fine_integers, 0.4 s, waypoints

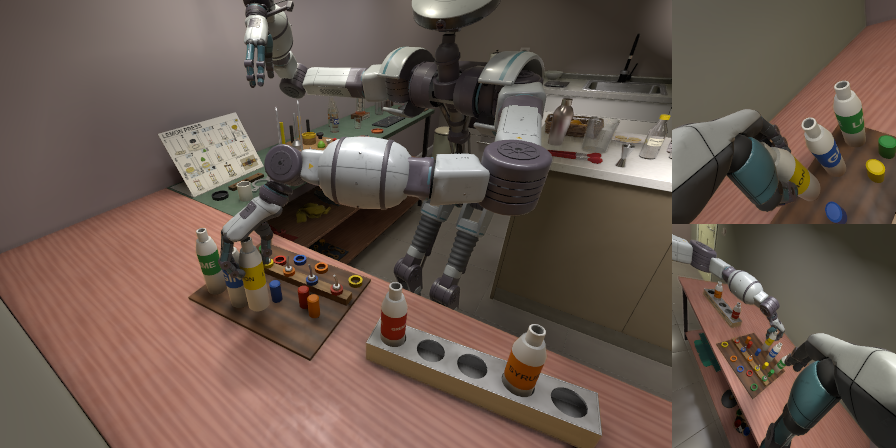R 539 -365 516, 0 0 -100, 74 68 0, 119, tips 21 -14 152, 30 130 154, 6 130 155. L 868 24 179, 0 0 -100, -99 13 0, 43, tips 22 -25 153, 34 -89 155, 9 -89 154. Base. Camera 1130 661 677, -55 -66 -52, -75 66 -4
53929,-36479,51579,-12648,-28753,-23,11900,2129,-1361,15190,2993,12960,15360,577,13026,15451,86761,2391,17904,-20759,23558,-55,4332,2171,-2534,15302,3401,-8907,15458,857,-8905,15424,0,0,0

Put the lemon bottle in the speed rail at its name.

53852,-36358,51610,-12653,-28761,-1,11900,2125,-1353,15192,2996,12954,15362,572,13023,15453,84744,12027,19891,-20759,23610,-52,2855,2416,-5569,14502,3224,-7253,15054,830,-7361,14930,-20,10,-1
